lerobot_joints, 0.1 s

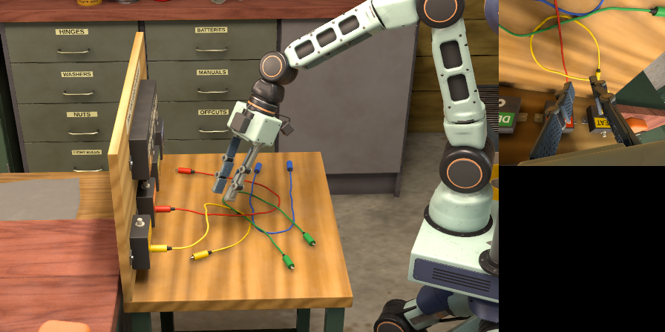R joints -3 11 10 113 33 40 -72, 501 207 119, 25 44 -86, -88 47 -1, 30. Torso joints 243. Base. Camera -93 1516 1043, 33 -79 -52, -92 -38 0
{"j1.pos": -2.5, "j2.pos": 10.8, "j3.pos": 10.2, "j4.pos": 113.0, "j5.pos": 32.6, "j6.pos": 40.0, "j7.pos": -72.1, "grip.pos": 22, "t1.pos": 243.4, "forward.pos": 0.0, "left.pos": 0.0, "turn_left.pos": 0.0}

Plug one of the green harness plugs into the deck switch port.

{"j1.pos": 2.8, "j2.pos": 10.1, "j3.pos": 11.4, "j4.pos": 115.0, "j5.pos": 35.0, "j6.pos": 48.3, "j7.pos": -90.4, "grip.pos": 22, "t1.pos": 243.4, "forward.pos": 0.2, "left.pos": 0.1, "turn_left.pos": 0.0}
